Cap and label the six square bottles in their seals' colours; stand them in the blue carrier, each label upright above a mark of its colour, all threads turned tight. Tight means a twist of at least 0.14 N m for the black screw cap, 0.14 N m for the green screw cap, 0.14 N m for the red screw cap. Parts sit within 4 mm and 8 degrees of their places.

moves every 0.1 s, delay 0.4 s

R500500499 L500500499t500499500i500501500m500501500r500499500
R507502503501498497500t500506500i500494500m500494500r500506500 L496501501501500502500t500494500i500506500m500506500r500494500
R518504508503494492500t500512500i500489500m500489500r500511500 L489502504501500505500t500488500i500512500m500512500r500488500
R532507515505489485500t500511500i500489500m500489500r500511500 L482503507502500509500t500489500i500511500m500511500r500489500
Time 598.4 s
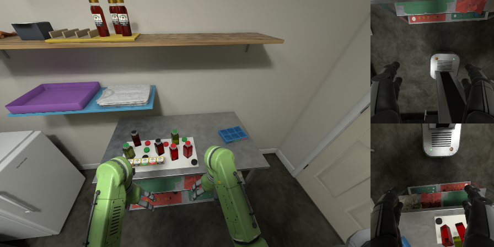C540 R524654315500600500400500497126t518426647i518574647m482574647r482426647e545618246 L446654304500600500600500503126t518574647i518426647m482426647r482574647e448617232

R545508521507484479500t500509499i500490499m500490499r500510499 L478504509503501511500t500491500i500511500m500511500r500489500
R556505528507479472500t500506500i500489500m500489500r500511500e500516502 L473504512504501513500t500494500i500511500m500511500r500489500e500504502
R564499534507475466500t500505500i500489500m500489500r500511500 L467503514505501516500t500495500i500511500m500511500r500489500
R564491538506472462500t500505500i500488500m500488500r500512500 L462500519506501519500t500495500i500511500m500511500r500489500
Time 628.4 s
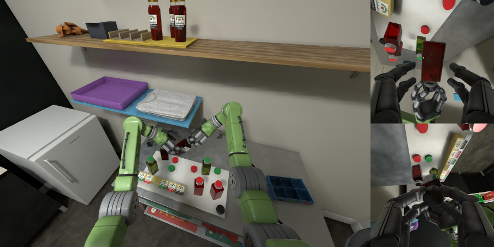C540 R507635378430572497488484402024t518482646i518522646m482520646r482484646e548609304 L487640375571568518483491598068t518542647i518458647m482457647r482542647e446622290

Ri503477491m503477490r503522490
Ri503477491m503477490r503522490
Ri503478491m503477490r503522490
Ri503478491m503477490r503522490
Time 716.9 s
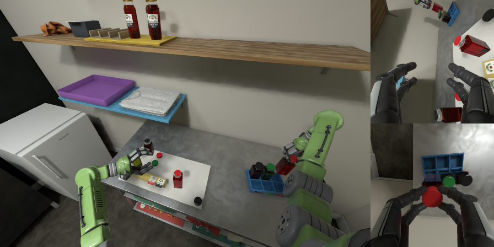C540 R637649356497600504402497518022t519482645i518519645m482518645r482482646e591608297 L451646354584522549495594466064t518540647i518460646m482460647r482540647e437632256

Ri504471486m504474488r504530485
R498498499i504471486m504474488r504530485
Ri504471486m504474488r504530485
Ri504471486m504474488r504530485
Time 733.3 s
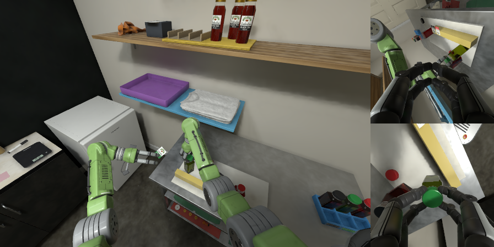C540 R504670374500600500410500457021t519483647i518519646m482520646r482481646e528623302 L461642352593535507467577555000t519506646i518493646m482493647r482507646e433626276

R501501498500553500500i502477490m502476490r502521491
R501501498500553500500i502478491m502477490r502521491
R501501498500553500500i502478491m502477490r502521491
R501501498500553500500i502478491m502476490r502521491
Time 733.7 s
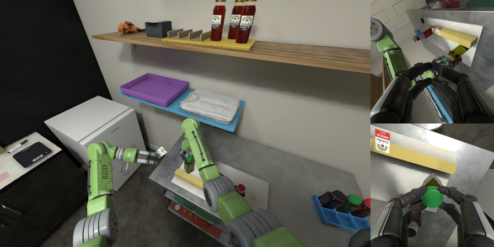C540 R504670374500600500404500528020t519483646i518519646m482520646r482481645e528623301 L461642352593535507467577555000t519506646i518493646m482493647r482507646e432626276

R500501498500553500500i502477491m502476490r502521491
R500501498500552500500i502478491m502477490r502521491
R501501498500552500500i502478491m502477490r502521491
R501501498500553500500i502478491m502477490r502521491
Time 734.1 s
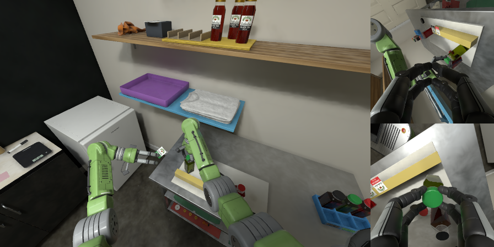C540 R504670374500600500458500591020t519483646i518519646m482520646r482481645e528621301 L461642351593535507467577555000t519506646i518493646m482493647r482507646e433626276

R500501499500553500500t498516493i502477491m502477490r502521491e499499501
R500501499500552500500i502478491m502477490r502521491
R501501499500552500500i503478491m503477490r503521491
R501501498500553499500i503478491m503476490r503521491
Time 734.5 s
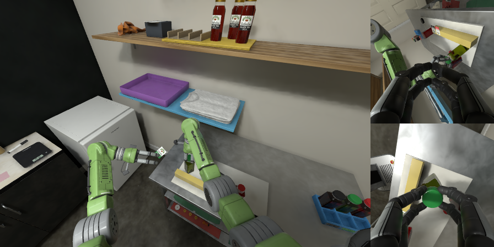C540 R504670374500600500522500597020t519483646i518519646m482520646r482481645e528620301 L461642352593535507467577555000t519506646i518493646m482493647r482507646e432626276

R501501498500549499500i503478491m503476490r503521491
R501501499500542500500i503478491m503476490r503521491 Li500504499
R501496499500527501500i503478491m503476490r503521491
R502486499500509501500i503478491m503476490r503521491 Li500504498
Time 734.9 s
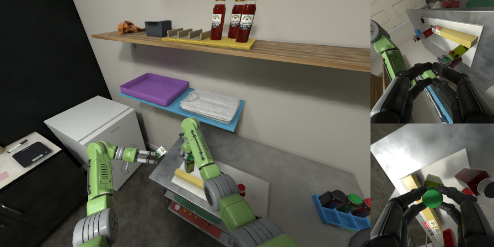C540 R504669374500600501583500556020t519483646i518519646m482520646r482481645e528618301 L461641352593535507467577555000t519506646i518493646m482493647r482507646e432626276

R502478500500487503500i503478491m503476490r503521491 Li500504498
R503477501502464507500i503478491m503476490r503521491e507499504 Le500499501
R504480500503450510500i503478491m503476490r503521491e510504504 Le500498501
R504482500505446511500i503478491m503476490r503521491
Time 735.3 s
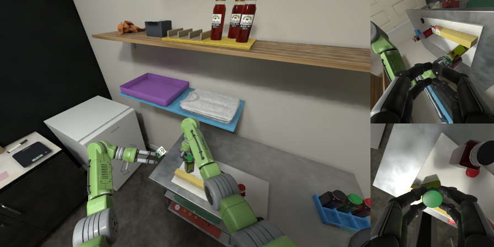C540 R504669374500600500600500510020t519483646i518519646m482520646r482481645e528616300 L461641351593535507467577555000t519506646i518493646m482493647r482507646e432626276

R504482501507446511500i503478491m503476490r503521491
R504484501509446511500i503478491m503476490r503521491
R504483501512446511500i503478491m503476490r503521491
R504484501514447511500i503478491m503476490r503521491
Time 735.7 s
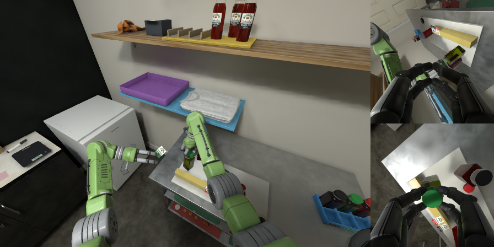C540 R505659374487599501574509566020t519483646i518519646m482520646r482481645e531615301 L461640351593535507467577555000t519506646i518493646m482493647r482507646e433624276

R504484501516448511500i503478491m503476490r503521491
R504483501517448511500i503478491m503476490r503521491
R504483501519449511500i503478491m503476490r503521491
R504483501522450511500i503478491m503476490r503521491
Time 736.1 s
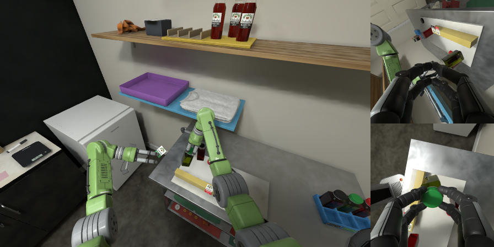C540 R506653375473596501515503599020t519483646i518519646m482520646r482481645e535616301 L461640351593535507467577555000t519506646i518493646m482493647r482507646e432624275

R504485501524451511500i503478491m503476490r503521491 L505499500
R504484501526452512500i503477490m503476490r503521491 L513499500
R503484501527452512500i503477490m503476490r503521491 L523499501
R504484500529454512500i503477490m503476490r503521491 L532499503
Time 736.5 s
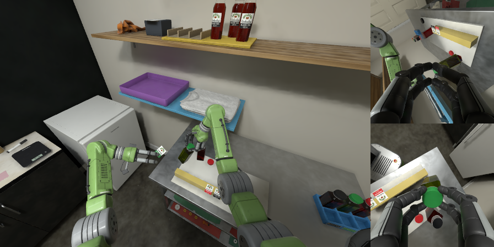C540 R506647376458591500446475580020t519483646i518519646m482520646r482481645e539616303 L461640351593535507467577555000t519506646i518493646m482493647r482507646e432624275

R504483501531456512500i503477490m503476490r503521491 L538499504
R504484501533457512500i503477490m503476490r503521491 L540499504
R503485501532460511500i503477490m503476490r503521491 L535499504501500500500i500503499
R503488500528467510500i503477490m503476490r503521491 L527499503
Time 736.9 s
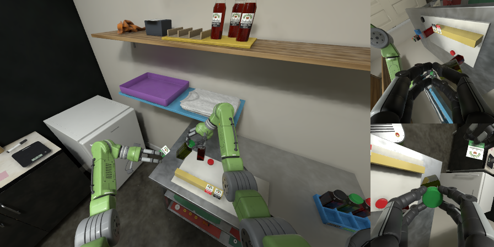C540 R507640377444583499418445514020t519483646i518519646m482520646r482481645e544617305 L468640352593535507467577554000t519506646i518493646m482493647r482507646e434625275

R502491499520478508500i503477490m503476490r503521491 L517499501
R501494499510490504500i503477490m503476490r503521491 L507499499
Ri503477490m503476490r503521491
Ri504477490m503476490r503521491
